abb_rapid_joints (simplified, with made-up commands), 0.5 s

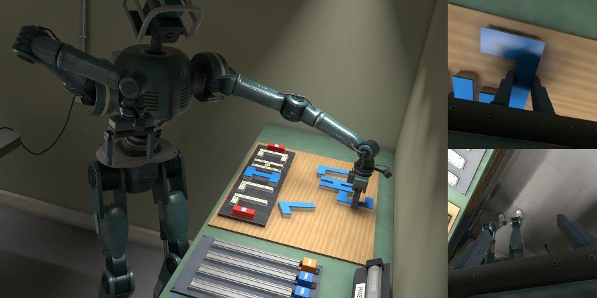R joints -30 133 39 110 -55 79 -139, 406 -264 288, 0 0 -100, 0 -100 0, 110. L joints 75 46 -88 26 -87 77 19, 536 561 27, -1 1 -100, 63 -77 -1, 29. Torso joints 445. Base. Camera 1643 -891 977, -72 55 -42, 56 82 12
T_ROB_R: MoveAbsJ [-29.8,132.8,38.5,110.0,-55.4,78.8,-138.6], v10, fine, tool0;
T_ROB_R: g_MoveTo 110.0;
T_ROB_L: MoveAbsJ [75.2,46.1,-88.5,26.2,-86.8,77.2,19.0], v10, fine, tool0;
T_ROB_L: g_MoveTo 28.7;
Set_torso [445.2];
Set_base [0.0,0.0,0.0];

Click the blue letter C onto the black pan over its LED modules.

T_ROB_L: MoveAbsJ [77.7,49.8,-88.9,33.1,-87.9,79.3,21.8], v60, fine, tool0;
T_ROB_L: g_MoveTo 18.4;
